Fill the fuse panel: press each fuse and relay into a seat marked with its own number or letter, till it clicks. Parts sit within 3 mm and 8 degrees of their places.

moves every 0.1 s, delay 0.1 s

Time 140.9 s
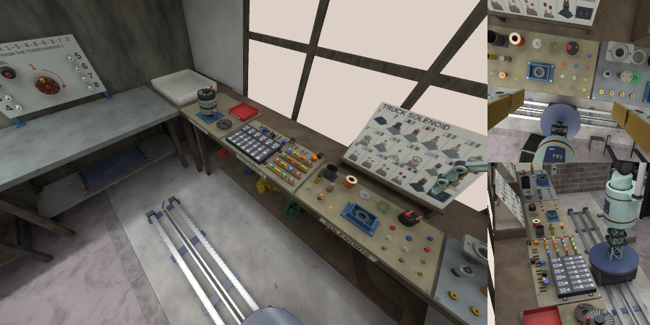C548 R652602297500600500570500429176e583445234

hold
B500504500
B500514500
B500528500
B500541500
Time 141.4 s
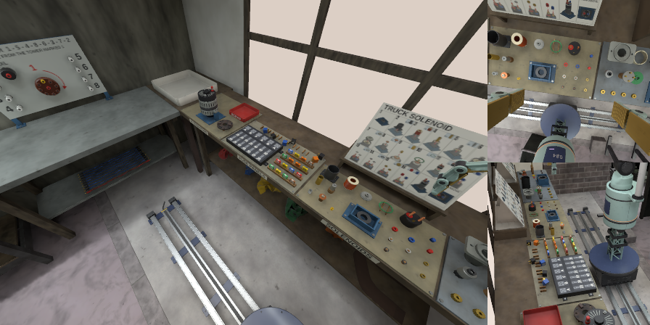C548 R651602297500600500570501429176e584445233

B500550501
B501556501
B501557500
B500554500
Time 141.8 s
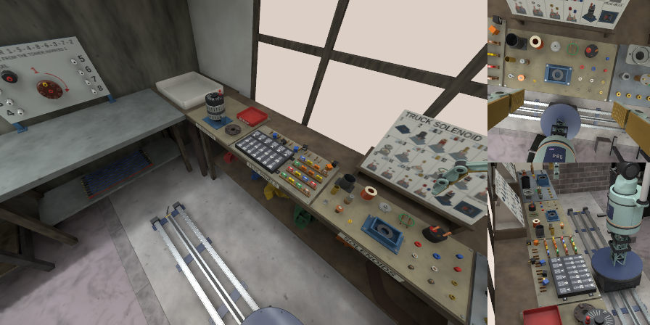C548 R651602297500600500570500429176e585445232

B500548500
B500539500
B500526500
B500511500
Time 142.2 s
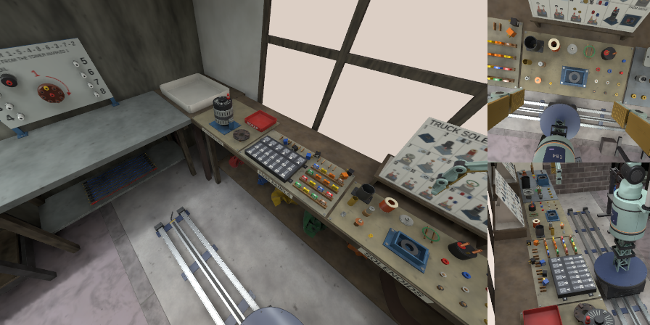C548 R652602297500600499570499428176e583445234

hold
hold
hold
hold
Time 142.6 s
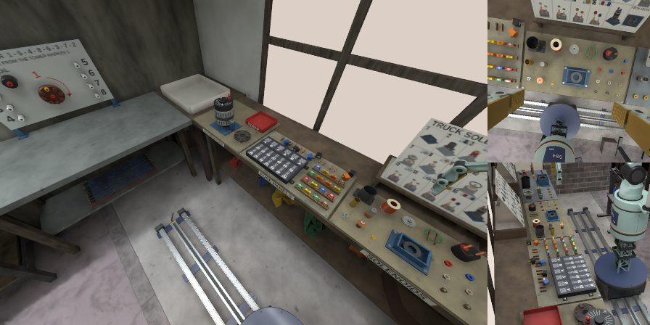C548 R651602297500600500570500429176e583445234

R495503506500496500460
R489507514500492500460
R481512525500486500460
R474517533500480500460
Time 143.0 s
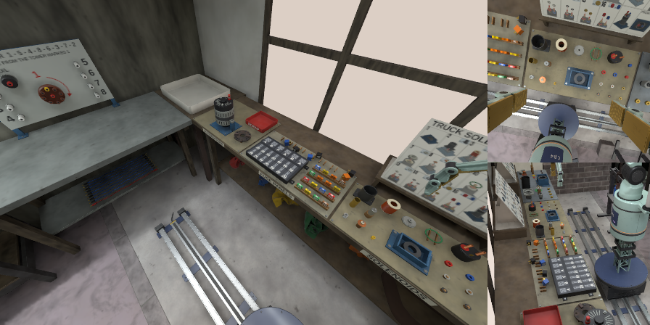C548 R647605303500600500578500437155e583445238

R468522540500476500460
R464526544501474500460
R463530546501473501460
R463532545502473501460
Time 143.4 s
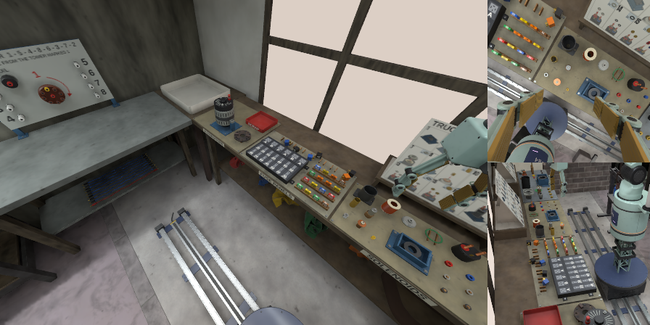C548 R634614319501600498594498466104e583448248

R464535546502473502460
R463535545502473502460
R464536546502473502460
R463536546503473502469
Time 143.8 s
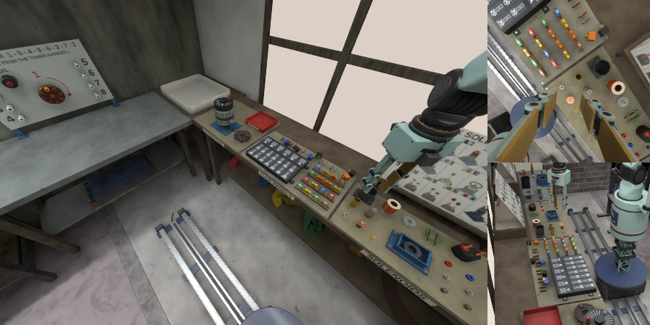C548 R619629338501600497600499506047e582455267

R463536546503473502500
R464534546502474501500
R464530545502474501500
R466528543503475502500
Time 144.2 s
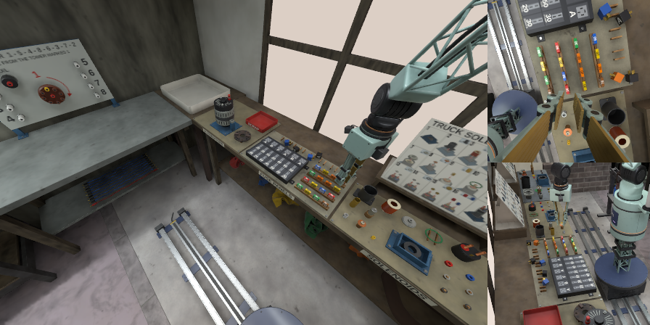C548 R603643358501600497590500544023e579465287

R472524535503479502500
R479520527503484501500
R488513516503491501500
R495509507502496501500
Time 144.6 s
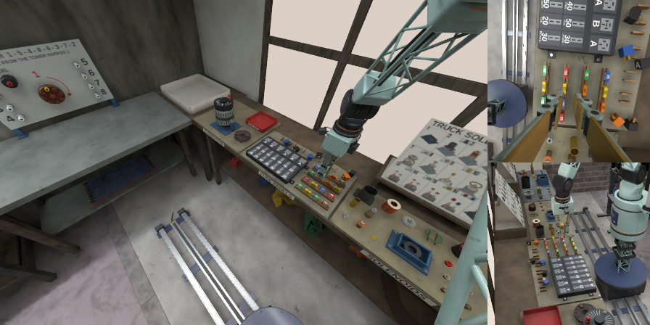C548 R592653371501600498574500568023e574474302

hold
R500501500
hold
hold
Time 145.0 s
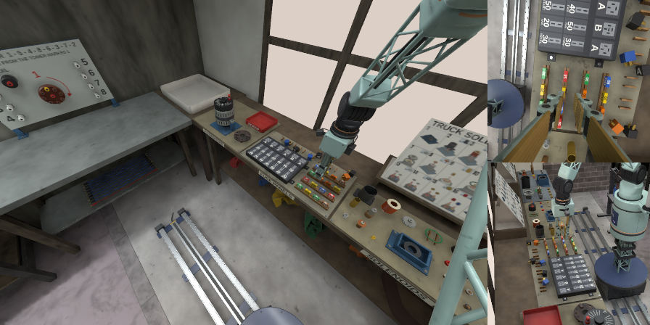C548 R592655372500600500572500569023e573476304

hold
hold
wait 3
R499503499
R498506497
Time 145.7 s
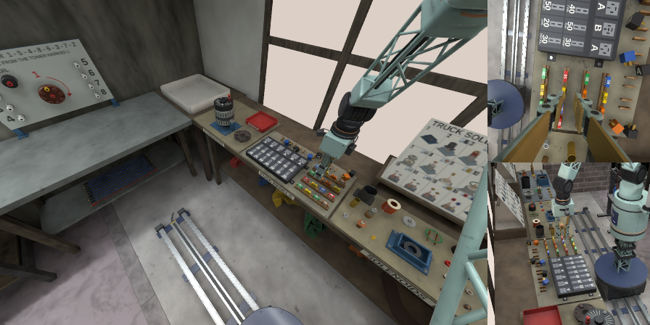C548 R592655372500600500572500569023e574476304

R496512496
R495516495500499500500
R495519495
R496519496
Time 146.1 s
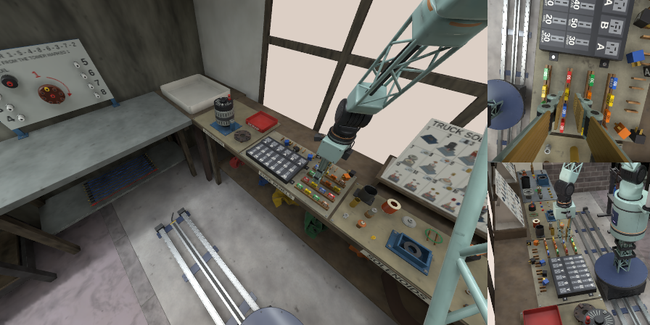C548 R590660370500600500572500570023e573478305

R498518498
R500517500
R500513500
R500509500
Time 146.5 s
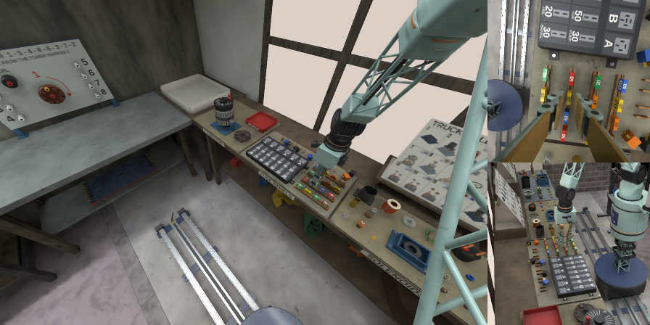C548 R589668369500600499572500570023e574482310

R500505500
R500504500500500500477
R500502500
hold
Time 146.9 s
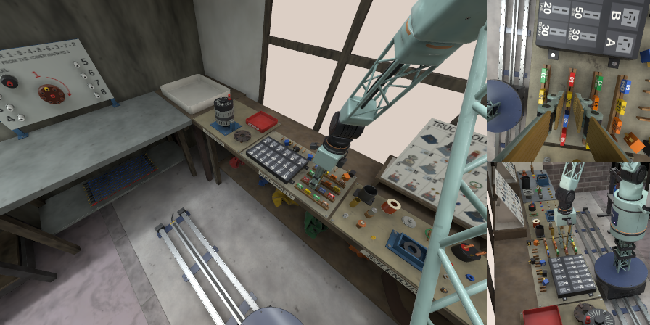C548 R589670370500600499572500570018e575484312

hold
hold
hold
R500499500
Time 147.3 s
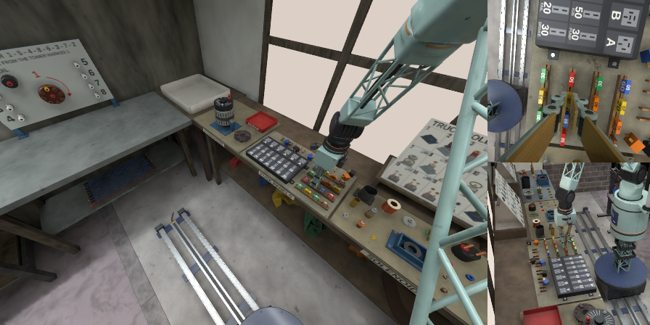C548 R589670370500600500572500570007e575484312

R500495500
R500489500
R500481500
R498476502500501501500
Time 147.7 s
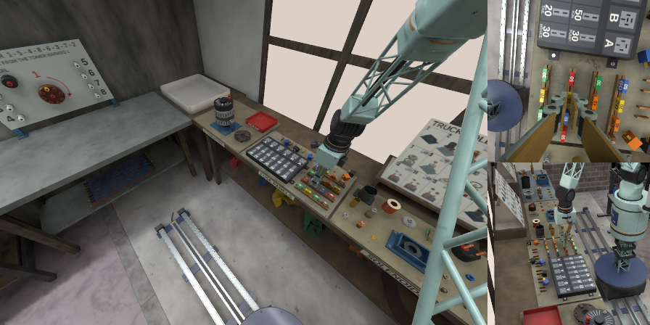C548 R589667369500600500572500570007e574482311

R492476509500506501500
R484480518500512500500
R474488530499518500500
R466495539500524500500
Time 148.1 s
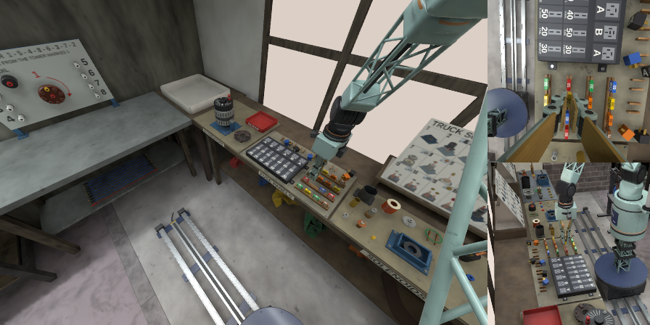C548 R584658375500600500580500560007e571478306

R461501545500528500500
R459501547501529500500
R458501548502530500500
R458501548502530501500
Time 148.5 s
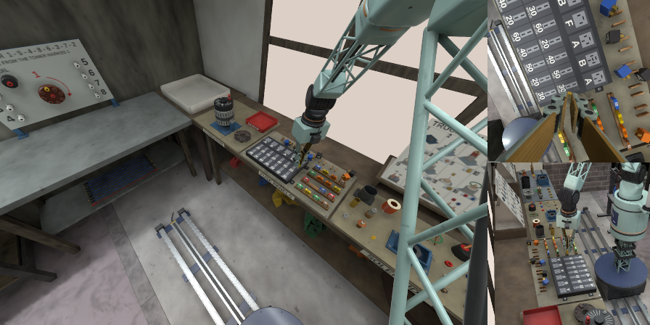C548 R568657394501600498597499522007e560484315

R458500548503530501500
R458501549503531501500
R458501548502531501500
R458502549502530501500
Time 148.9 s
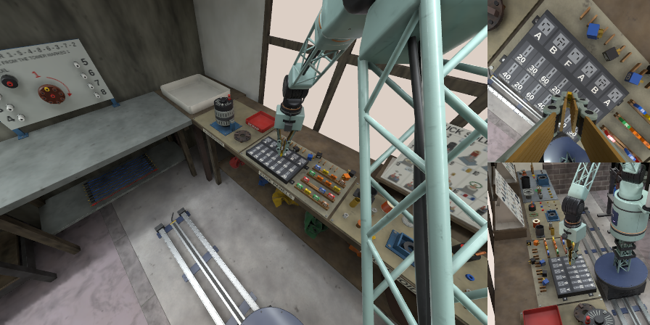C548 R550657414501600498597499476007e550494325

R459503547503529501500
R462504544503528501500
R468507537503523501500
R475511529502518501500
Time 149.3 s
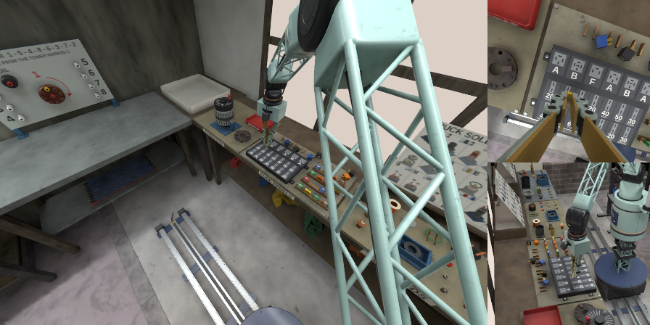C548 R533657434501600498579498438007e540507335

R486512517502511501500
R495510508
R499505502
hold
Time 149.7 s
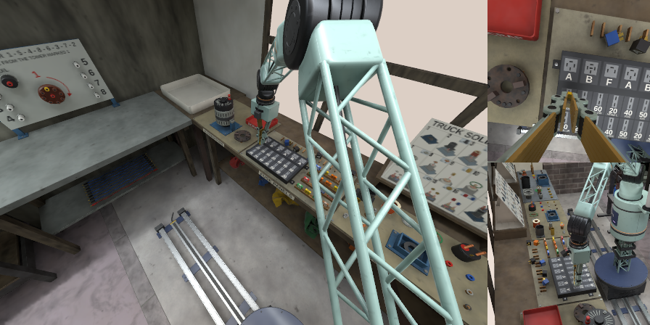C548 R528662440500600499570499428007e536516340

hold
hold
R500502501
R500504501
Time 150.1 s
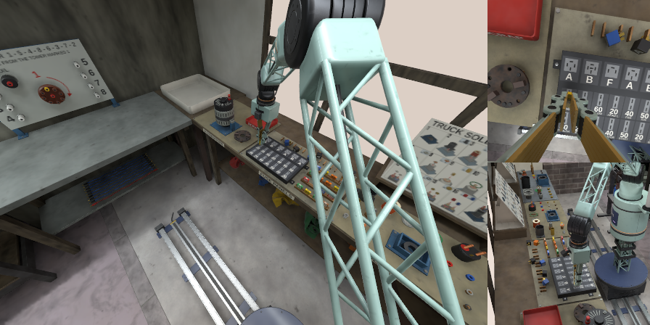C548 R528662440500600500570500429007e536515340

R500507501
R500509500
R500511500
R500512500
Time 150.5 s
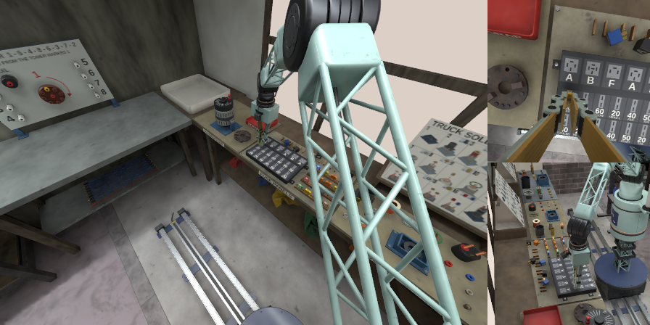C548 R528665440500600500570500428007e536517341

R500514500
R500515500501500500500
R500515500
R500511500500500500500
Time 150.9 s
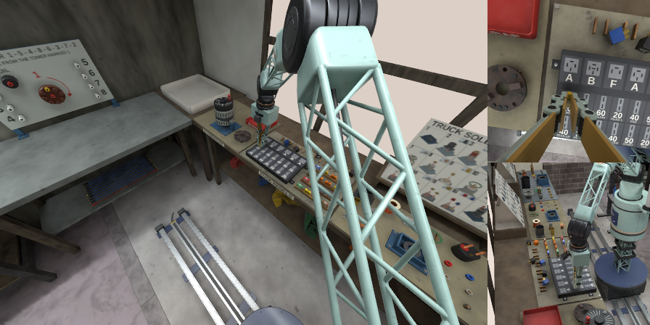C548 R528667440500600500570500428007e536518342

hold
hold
R500505500
R500501500500500500515
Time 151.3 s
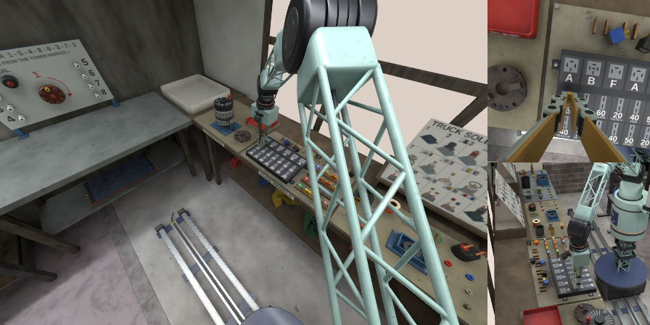C548 R528667440500600500570500428007e536518342

R500500500
hold
R500499500
R500498500
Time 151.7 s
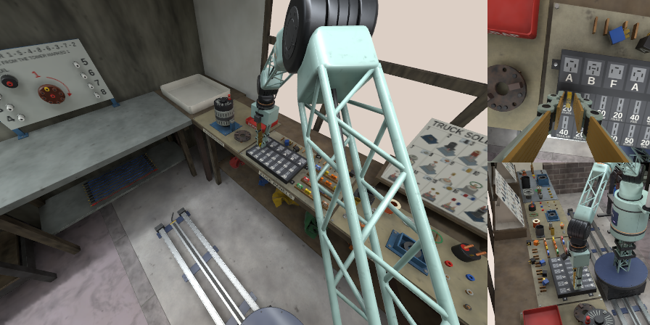C548 R528667440500600500570500428022e536518341

R500494500
R500490500
R500485500
R502484499500499500500
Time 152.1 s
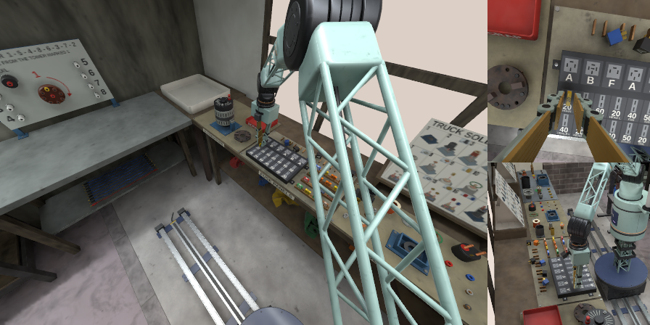C548 R528663440500600500570500428023e536516341

R509488492500494500500
R519494484500488500500
R530498475500482500500
R539500468499476500500
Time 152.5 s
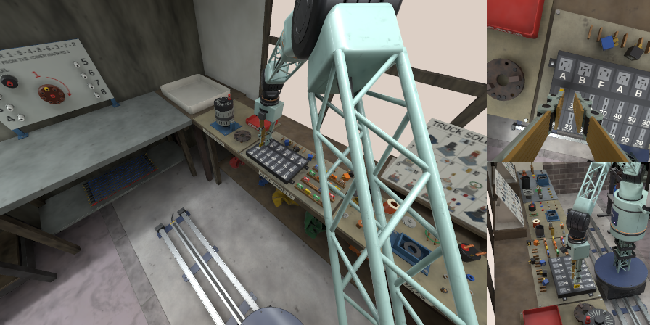C548 R535659434500600501581501441023e540508335

R546499462499472500500
R548499460499470500500
R549499458499470499500
R549500459498470499500
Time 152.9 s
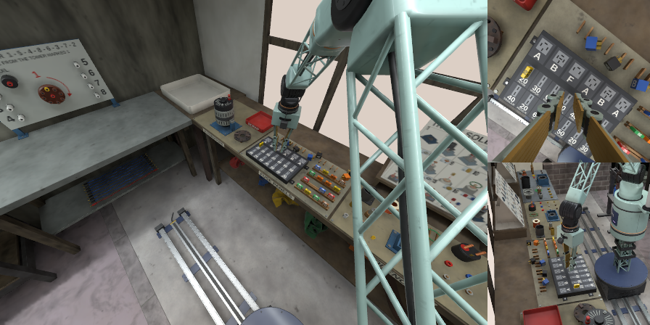C548 R553659419499600502597501475023e549499329

R549500459498470499500
R549500460498470499500
R549499459498470499500
R549500459498470499500
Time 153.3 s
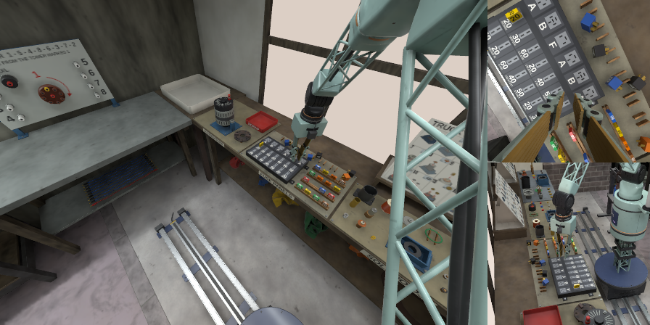C548 R576659399499600502597501526023e565488318

R547501460498470499500
R544503463498472498500
R538506469499477498500
R529510476499482499500
